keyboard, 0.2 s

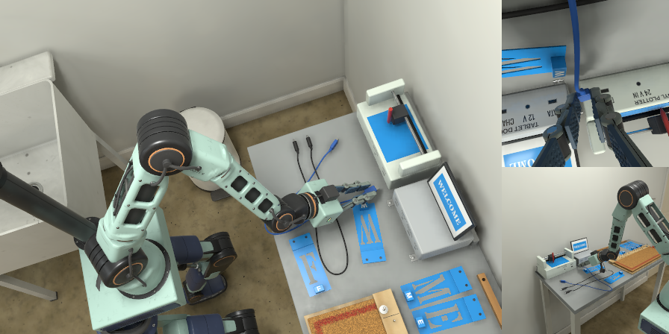R 67 1241 441, 74 58 35, -43 0 90, 16. Camera 1301, -17 91 39, 98 18 0

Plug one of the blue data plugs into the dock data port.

> d11 f11 s24 e6 j1 x16
